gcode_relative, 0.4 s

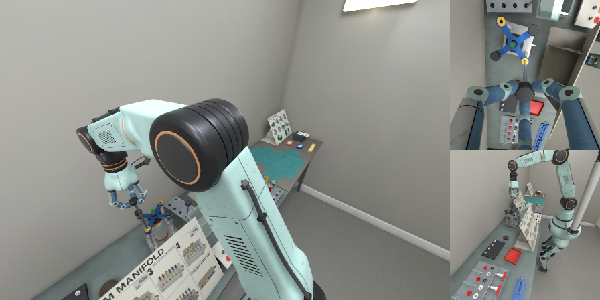R 505 96 375, 1 -1 -100, -94 34 -1, 23, tips 0 -20 146, 17 9 146, -17 9 146. Base. Camera 29 143 804, 57 -63 -53, -74 -67 0

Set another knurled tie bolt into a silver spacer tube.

G91 G1 X1.8 Y-0.2 Z-39.5 A0.0 B0.0 C0.0 S8.6
